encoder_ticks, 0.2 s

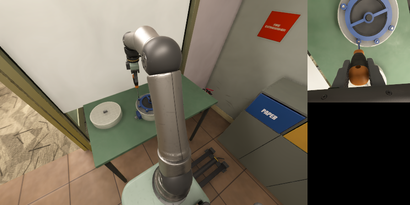R joints 15 25 6 82 -3 74 100, 580 -96 301, 0 0 -100, -95 31 0, 31. Torso joints 511. Base. Camera 1 110 722, 59 -34 -73, -50 -86 0
2214,2330,2121,2980,2015,2885,3187,31,511,0,0,2048

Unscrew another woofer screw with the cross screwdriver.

2209,2333,2111,2987,2022,2874,3349,21,512,0,0,2048
